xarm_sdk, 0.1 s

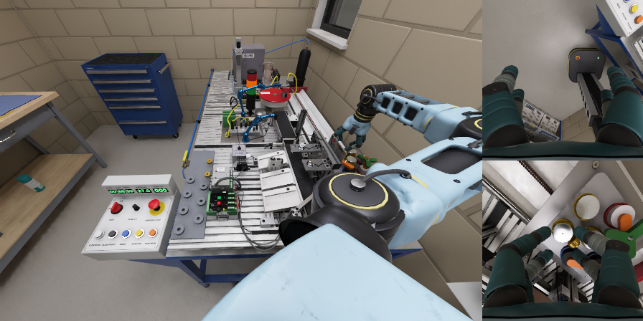R 161 -743 129, 5 -13 -99, -100 -1 -5, 28, tips 19 -22 131, 19 22 131, -19 21 131, -19 -22 131. L 379 300 304, 0 0 -100, 0 -100 0, 112, tips 19 66 131, 19 -66 131, -19 -66 131, -19 66 131. Base. Head -46 46. Camera 108 -59 568, 49 -50 -72, -72 -70 0
right.set_servo_cartesian([160.9, -742.7, 128.9, -176.9, -7.4, -89.5])
right.set_gripper_position(214)
right.move_thumb(18.9, -22.1, 130.9)
right.move_index(18.6, 22.2, 131.2)
right.move_middle(-18.6, 21.4, 130.8)
right.move_ring(-18.6, -21.9, 131.2)
left.set_servo_cartesian([378.9, 299.9, 304.4, -179.9, 0.1, 0.0])
left.set_gripper_position(850)
left.move_thumb(18.6, 66.1, 131.0)
left.move_index(18.6, -66.1, 131.0)
left.move_middle(-18.6, -66.1, 131.0)
left.move_ring(-18.6, 66.1, 131.0)
base.move(0.0, 0.0, 0.0)
head.move(-45.8, 45.8)

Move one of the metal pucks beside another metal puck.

right.set_servo_cartesian([162.3, -744.0, 128.0, -177.2, -5.3, -101.0])
right.set_gripper_position(213)
right.move_thumb(18.9, -21.5, 131.1)
right.move_index(18.6, 21.6, 131.4)
right.move_middle(-18.6, 21.8, 130.8)
right.move_ring(-18.6, -21.9, 130.7)
left.set_servo_cartesian([378.8, 299.8, 304.4, -179.9, 0.1, 0.0])
